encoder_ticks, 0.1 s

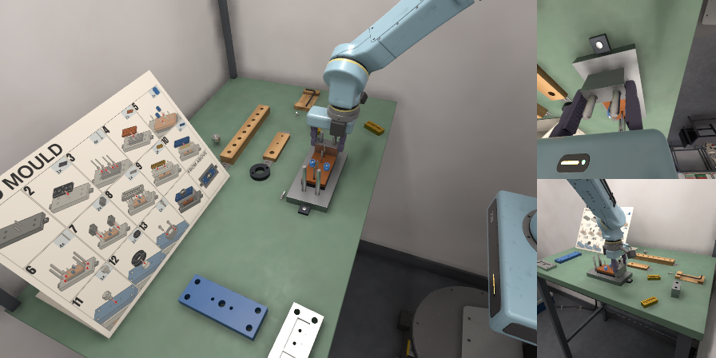R joints 15 33 16 105 -26 50 -95, 558 -25 64, 0 0 -100, -100 0 0, 56. Torso joints 515. Camera 440 576 570, 33 -62 -71, -91 -41 -6
2214,2427,2232,3242,1755,2622,965,56,515

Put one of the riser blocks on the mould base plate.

2213,2434,2230,3248,1756,2602,973,46,515
